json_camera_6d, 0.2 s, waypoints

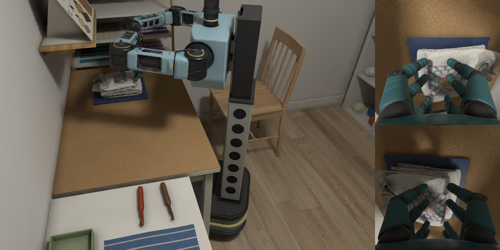R -308 -304 1649, -15 81 56, 95 -4 30, 34, tips 18 -25 131, 19 25 131, -19 25 131, -19 -25 131. L -283 -240 1565, -15 80 58, -97 0 -26, 35, tips 18 25 131, 19 -26 131, -19 -25 131, -19 25 131. Base. Camera 1640, 0 -80 -60
{"right": {"position": [-0.308, -0.304, 1.649], "rotation": [-0.266, -0.582, 0.768, 0.953, -0.036, 0.302], "gripper": 0.034, "thumb": [0.018, -0.025, 0.131], "index": [0.019, 0.025, 0.131], "middle": [-0.019, 0.025, 0.131], "ring": [-0.019, -0.025, 0.131]}, "left": {"position": [-0.283, -0.240, 1.565], "rotation": [0.210, 0.596, -0.775, -0.965, 0.001, -0.261], "gripper": 0.035, "thumb": [0.018, 0.025, 0.131], "index": [0.019, -0.026, 0.131], "middle": [-0.019, -0.025, 0.131], "ring": [-0.019, 0.025, 0.131]}, "base": [0.000, 0.000, 0.000]}

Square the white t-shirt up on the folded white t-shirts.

{"right": {"position": [-0.298, -0.285, 1.666], "rotation": [-0.266, -0.577, 0.772, 0.956, -0.052, 0.290], "gripper": 0.034, "thumb": [0.018, -0.025, 0.131], "index": [0.019, 0.025, 0.131], "middle": [-0.019, 0.025, 0.131], "ring": [-0.019, -0.025, 0.131]}, "left": {"position": [-0.273, -0.221, 1.583], "rotation": [0.211, 0.599, -0.772, -0.967, 0.014, -0.253], "gripper": 0.035, "thumb": [0.018, 0.026, 0.131], "index": [0.019, -0.026, 0.131], "middle": [-0.019, -0.025, 0.131], "ring": [-0.019, 0.026, 0.131]}, "base": [0.000, 0.000, 0.000]}
